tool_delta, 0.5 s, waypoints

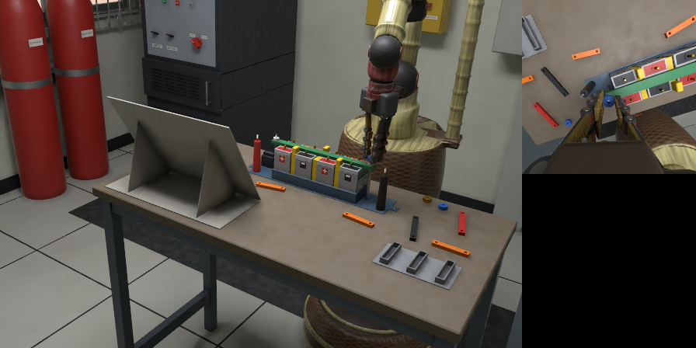R 318 565 1366, -1 100 0, -62 -1 79, 22. Base. Camera 713, 1 42 91, 100 -2 0

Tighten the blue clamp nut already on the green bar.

R499499500500499627491 B500500500
